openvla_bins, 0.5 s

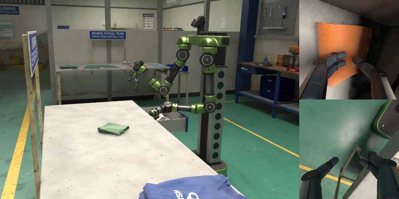R -162 -133 2835, -2 97 23, 77 16 -61, 50, tips 0 -34 145, 12 33 146, -12 33 147. L -24 215 2360, -55 83 1, -77 -51 -39, 14, tips 0 16 146, 12 -15 147, -12 -15 147. Base. Camera 1441, 1 -97 -23

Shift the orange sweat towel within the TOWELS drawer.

128 128 128 128 128 128 102 128 128 128 128 128 128 128 128 128 138 110 128 131 130 121 83 128 136 128 128 115 127 128 115 127 128 128 128
